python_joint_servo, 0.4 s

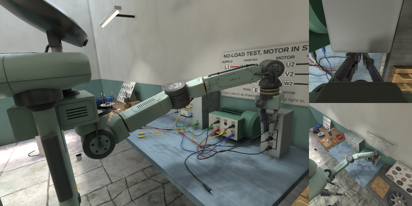R joints 3 109 94 41 -101 -98 -46, 861 -274 143, 9 0 -100, 2 -100 0, 11. Torso joints 594. Base. Camera 141 -587 437, 49 84 -23, 85 -51 -8
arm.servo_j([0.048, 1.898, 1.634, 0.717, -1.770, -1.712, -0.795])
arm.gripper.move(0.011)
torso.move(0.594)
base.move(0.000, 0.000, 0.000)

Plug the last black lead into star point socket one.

arm.servo_j([0.043, 1.899, 1.632, 0.727, -1.770, -1.711, -0.802])
arm.gripper.move(0.026)
